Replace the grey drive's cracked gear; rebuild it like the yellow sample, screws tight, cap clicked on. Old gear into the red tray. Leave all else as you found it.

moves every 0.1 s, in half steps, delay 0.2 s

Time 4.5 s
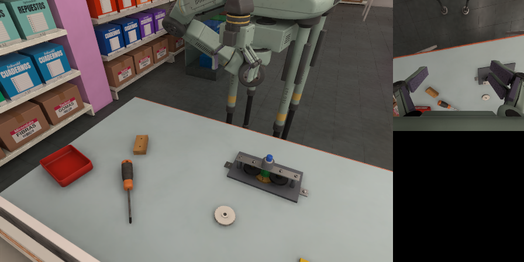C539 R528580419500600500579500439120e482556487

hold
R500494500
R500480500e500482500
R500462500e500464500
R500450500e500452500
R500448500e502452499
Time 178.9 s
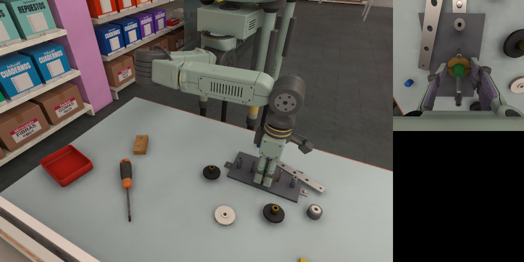C539 R548624357500600500454500411048e469566402

R500500500500500500494
hold
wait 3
R500492500
R500480500
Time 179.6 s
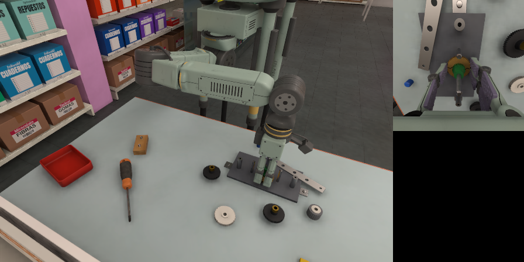C539 R548624357500600500454500411047e469566402

R500460500
R500446500
R500434500
R500434500
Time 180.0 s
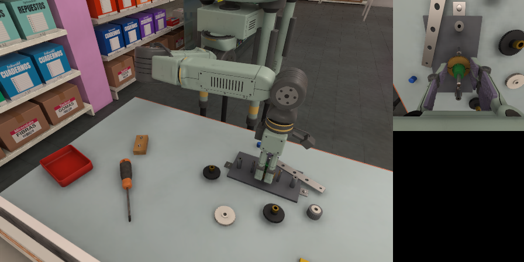C539 R548617357500600500454500411047e470563402

R500438500
R498444501
R491456501500504500500
R475468502500506500500
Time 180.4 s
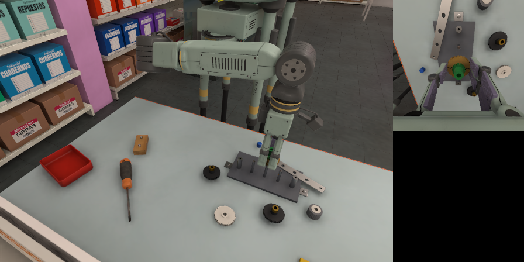C539 R548604357500600500454500411047e472557404

R450476504500512500500
R428482506500518500500
R409490506500522500500
R400496507500524500500
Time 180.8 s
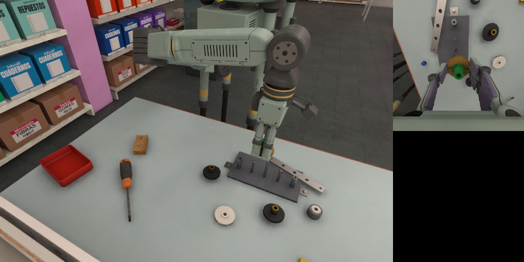C539 R538599358500600499447500415047e466555409

R396502508500526500500
R396504508501526502500
R399506506501526502500
R397506507501526502500
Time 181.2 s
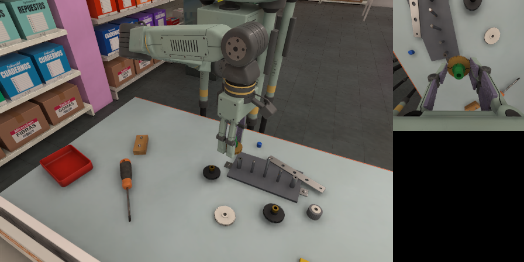C539 R517599359500600499433500426047e454556421

R396506508500526500500
R396506508500526500500
R397506507500526500500
R397506507501526502500
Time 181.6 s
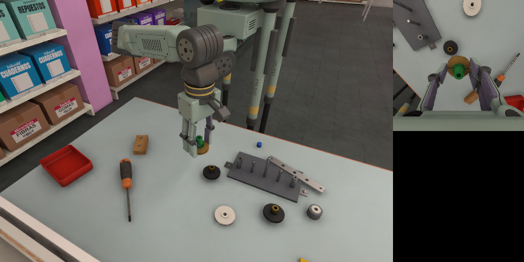C539 R496600360500600500420500440047e446558434

R398506509501526502500e476514544
R397506510500526500500
R396506508500526500500
R397506507499526503500
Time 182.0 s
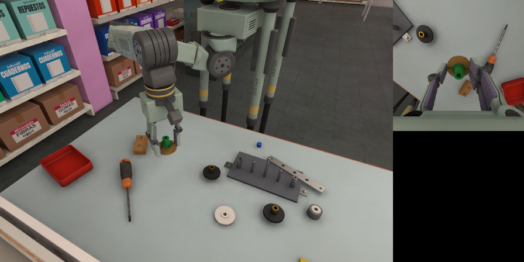C539 R474601362501600500410501456047e440561443

R399506506499526503500
R400506507500524500500
R396506508500524500500
R396506508500526500500
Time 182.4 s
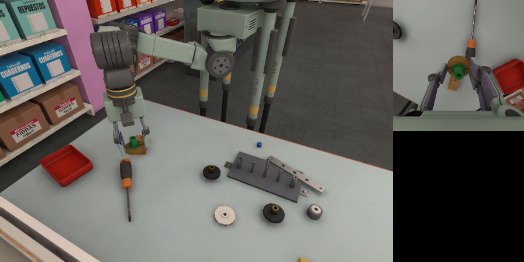C539 R453602363500600500404500473047e438562450

R397506507499526503500
R400506507499526503500
R400506507499526503500
R398510509500526500500
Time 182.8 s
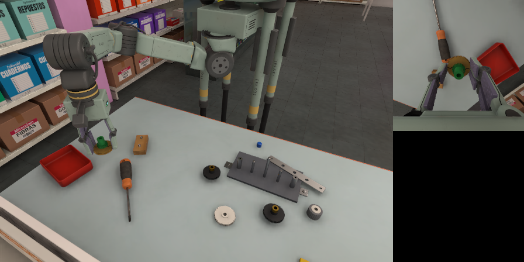C539 R432604365500600500400500492047e437563453

R400518507500524500500
R403526505499524503500
R421534503499520503500
R443538504499514503500
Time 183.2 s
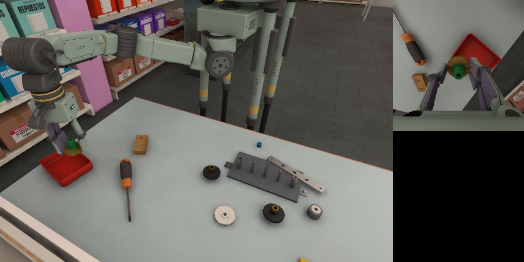C539 R411607366501600500400501510047e436566451

R468536502
R487528499500502500500
R497514499500502500500
hold
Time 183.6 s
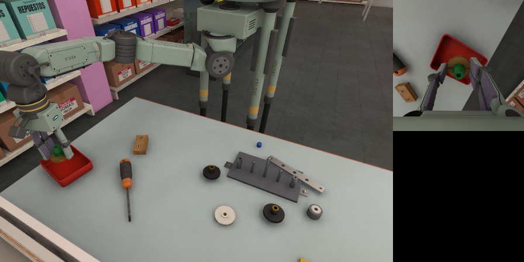C539 R402614367500600500401500516047e436569449

hold
R502500499
hold
hold
hold
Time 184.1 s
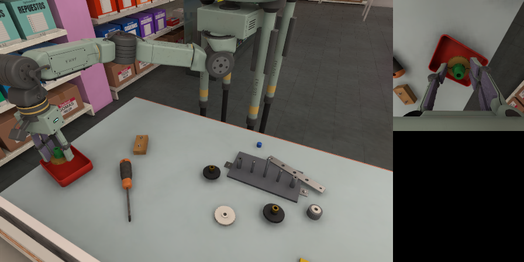C539 R402615367500600500401500517047e436570449

R502500499
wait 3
R501506502500504500500
R503514505500508500500
R503524505500508500500
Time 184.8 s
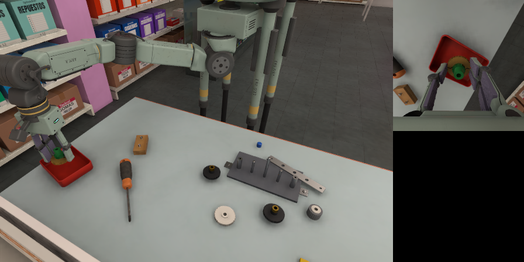C539 R403615367500600500402500518047e436570450

R502530503500508500500
R501534502
R500532500
R500522500
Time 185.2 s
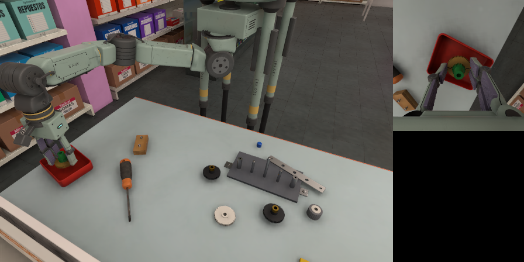C539 R403621367500600500403500523047e435572451

R500514500
R500508500
R500506500
R500504500
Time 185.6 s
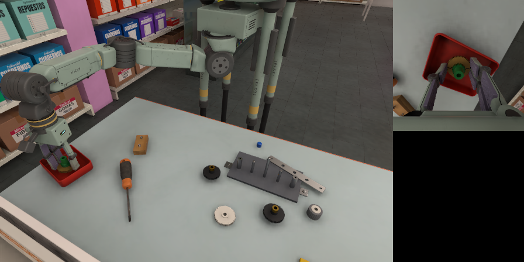C539 R403625367500600500403500523047e434574452

hold
hold
R500500500500500500510
hold
hold
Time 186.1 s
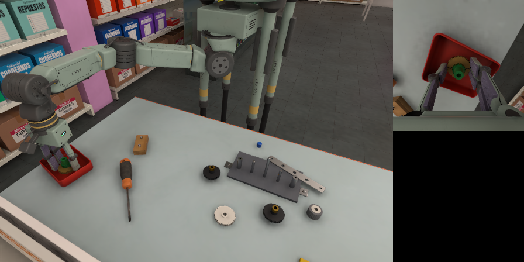C539 R403625367500600500403500523047e434574452

hold
hold
hold
R500492500
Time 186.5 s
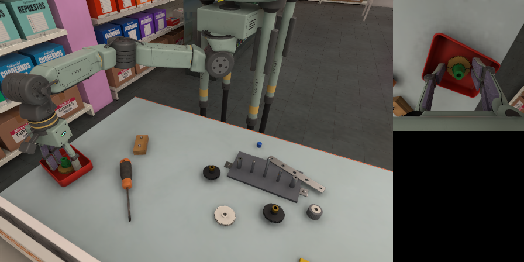C539 R403625367500600500403500523058e434574452

R500476500
R500456500
R500444500
R509442496500496500505
R525452491500492500500
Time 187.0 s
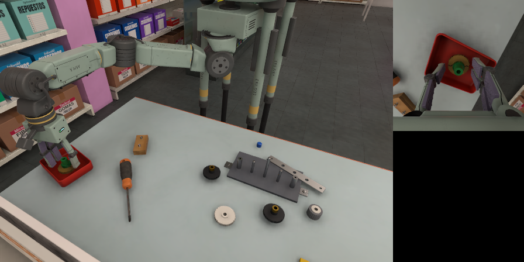C539 R403619367500600500403500523058e435571451

R552464481500484500500
R577478472500474500500
R597488466500466500500
R605496463502464499500
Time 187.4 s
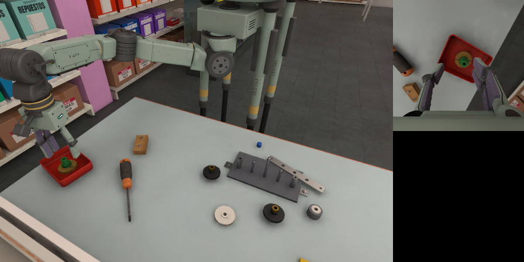C539 R411610365500600499401500515063e436566450

R605502460502464499500
R604504462500466500500
R602504463499466498500
R602504463499466498500e512508459
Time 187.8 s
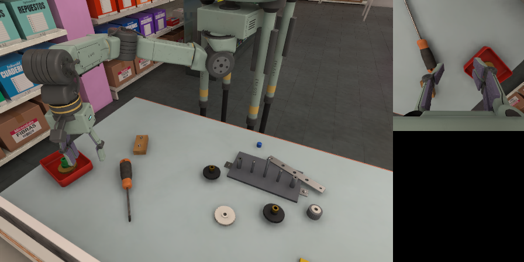C539 R432610357499600500401499489063e438566445

R604506462500466500500e514512455
R604506462500466500500e519504452
R607504462502464499500e523504447
R603504464502464499500e526502445
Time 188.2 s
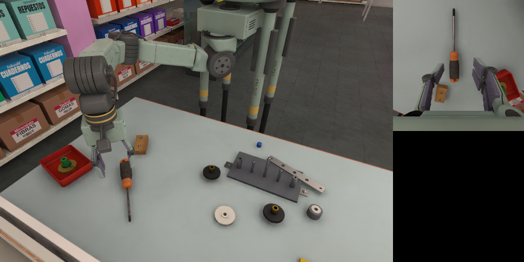C539 R454611350499600500406499465063e441567436

R604506462499464498500
R602506463499466498500
R604504462500466500500
R605504460500466500500
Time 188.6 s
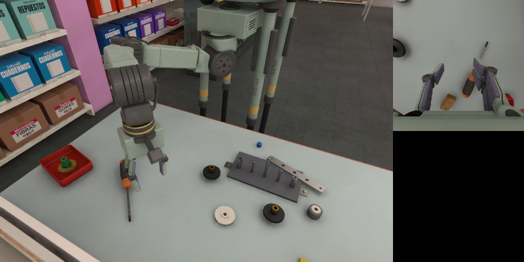C539 R475611342500600500418500443063e447567425

R604506462500466500500
R605508463499464498500
R602514463499466498500
R598520463499468498500
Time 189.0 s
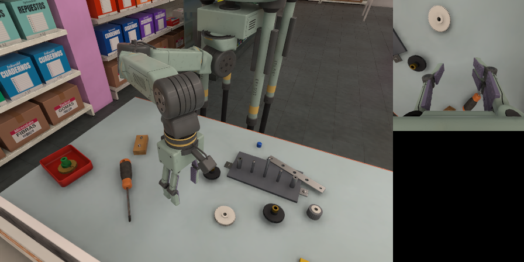C539 R497613334499600500435500424063e458567412

R581528471500474500500
R550532482500482500500
R521524491
R507512496
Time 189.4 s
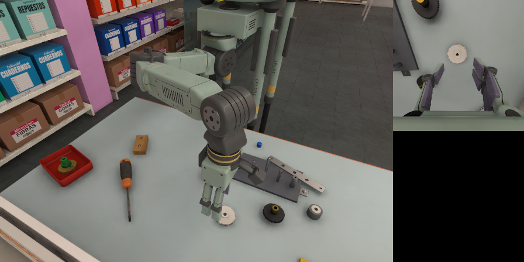C539 R515617328500600500452500412063e467570402

hold
hold
hold
hold
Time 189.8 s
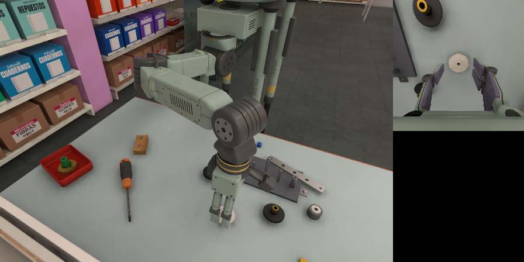C539 R517620327500600500454500411063e468571401

R498500501500498500500
hold
R498498501
hold
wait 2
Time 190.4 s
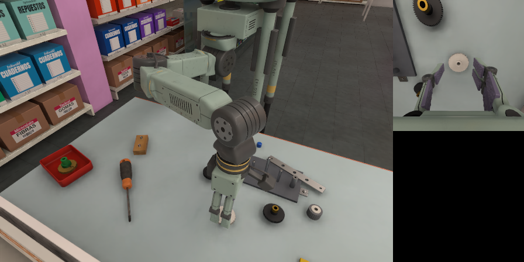C539 R517619327500600500454500411063e467571402

R500514500
R498526501
R498534501
R498534501
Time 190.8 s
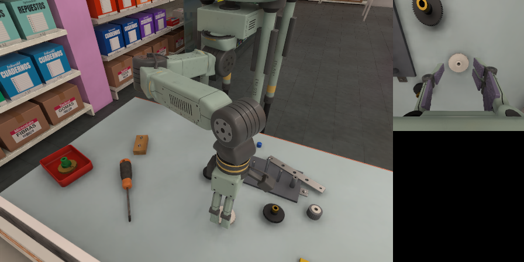C539 R517622327500600500454500411063e467572402

R500522500
R500508500
hold
R500500500500500500481
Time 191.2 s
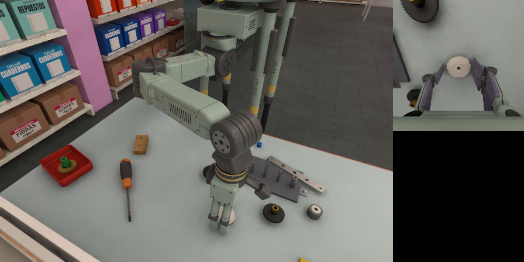C539 R517626327500600500454500411063e466574402

R500500500
hold
hold
hold
hold
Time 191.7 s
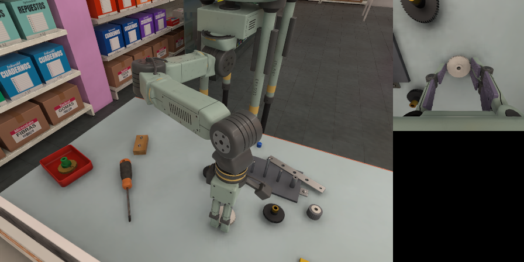C539 R517626327500600500454500411048e466574402

hold
R500500500500500500495
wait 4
R500492500
R501480502
R505450504
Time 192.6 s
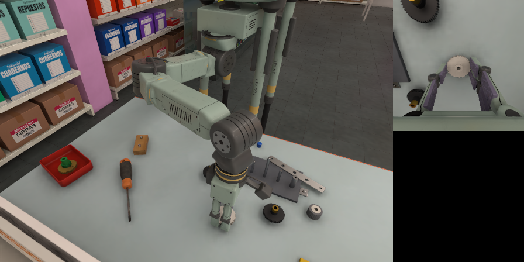C539 R517626327500600500454500411047e466574402

R511424510
R527410523
R541416538
R554434551
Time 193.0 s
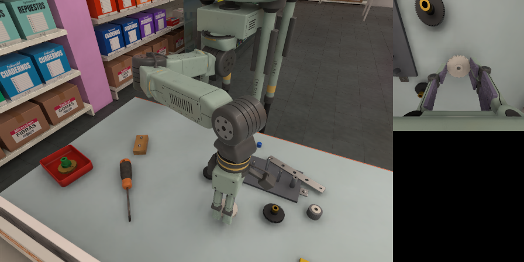C539 R518615329500600500454500411047e468567403

R560450556
R550468548
R538484537
R535492532
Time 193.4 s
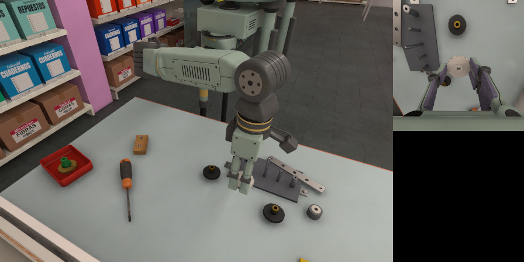C539 R529602339500600500454499411047e469560404

R544492538
R559492555
R567498564500500500500e511494495
R556510554
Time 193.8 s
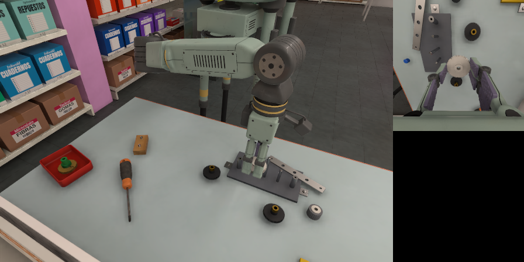C539 R537600347500600500454500411047e470558404

R536524534
R517526515
R505520504
hold
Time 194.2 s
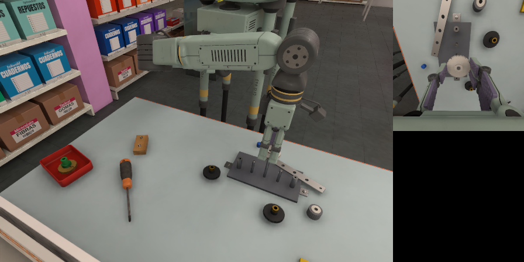C539 R548602357500600500454500411047e472559403

hold
R500500500
hold
hold
hold
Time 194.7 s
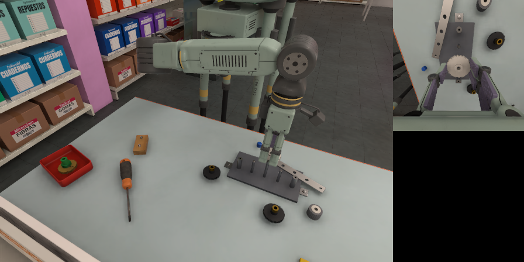C539 R548604357500600500454500411047e472559403

R498504501
R497510499
R499516498
R500528500
R501542502
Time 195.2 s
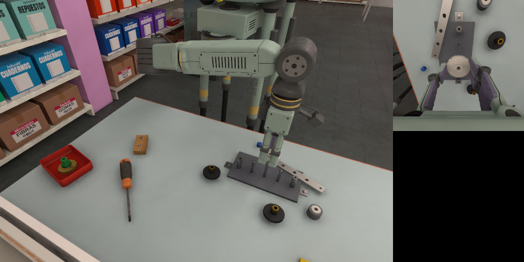C539 R547606357500600500454500411047e471560403

R500554500
R500556500
R500556500
R500550500
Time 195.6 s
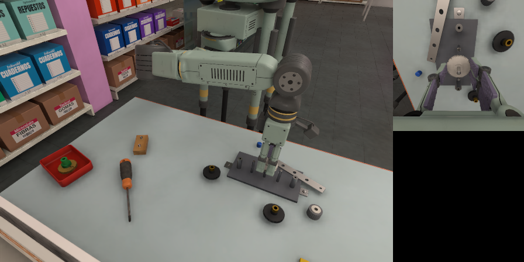C539 R548616357500600500454500411047e470565402

R500538500
R500524500
R500510500
hold
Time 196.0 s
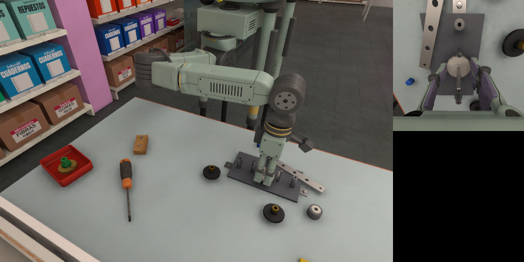C539 R548624357500600500454500411047e469568401

hold
R500502500500500500511
hold
hold
hold
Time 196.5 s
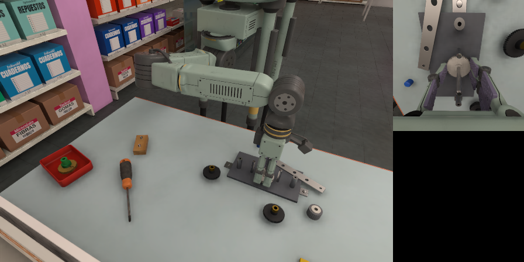C539 R548625357500600500454500411051e469569401

hold
hold
R500492500
R500482500
R500466500
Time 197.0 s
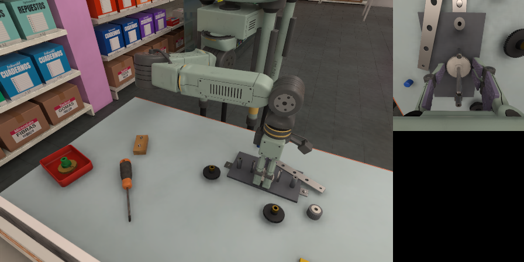C539 R548624357500600500454500411059e469568401

R500452500
R500444500
R500442500
R500440500
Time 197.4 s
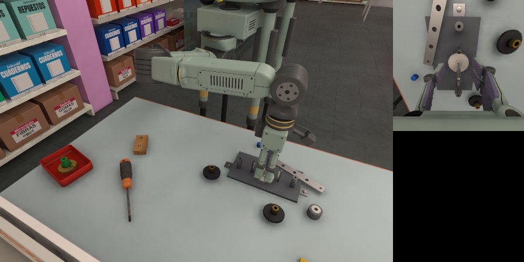C539 R548615357500600500454500411059e470564402

R500444500
R491448501500500500472
R471456502
R441466505
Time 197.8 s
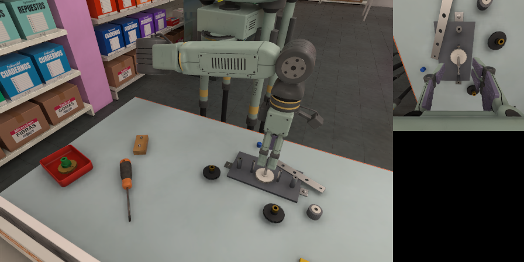C539 R547604357500600500454500411058e471559403

R412480507
R394490509
R387498509e436520556
R388502508e439524556
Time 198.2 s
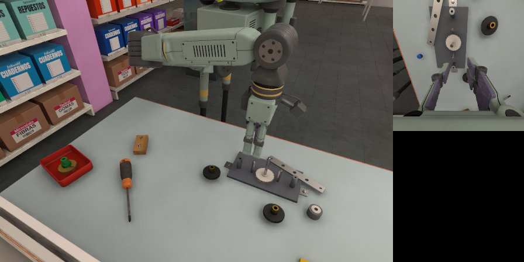C539 R531599358500600500454500411030e461558412

R387506509
R388506511e450502570
R387508509e460488574
R388506508
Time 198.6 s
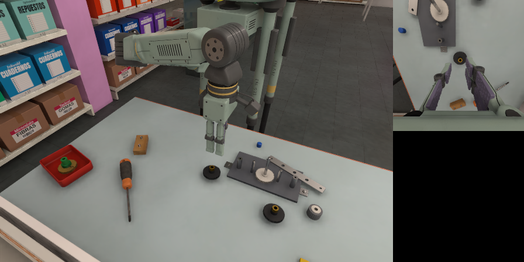C539 R508599360501600500454500411031e449562425

R391504508
R389506509
R387506509e476498558
R387506509e483484559
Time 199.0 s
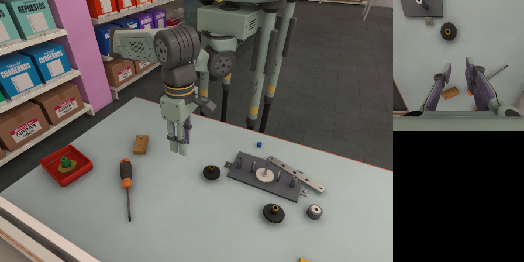C539 R485600362500600500454500411031e442563438

R388504508e487490549
R387506509
R389508509
R388506511
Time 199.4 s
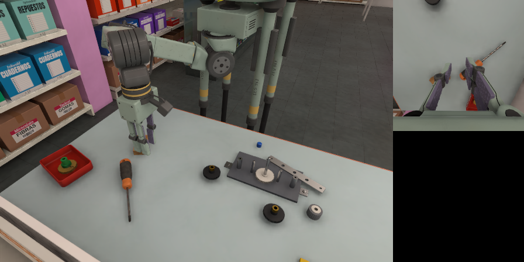C539 R461602363501600500454500411031e438562448

R387506509
R388506508
R388506508
R388508508
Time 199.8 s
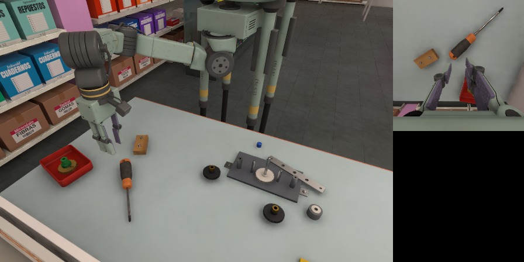C539 R438603365501600500454500411031e436565453

R391512508
R394520509
R396530508
R418538505
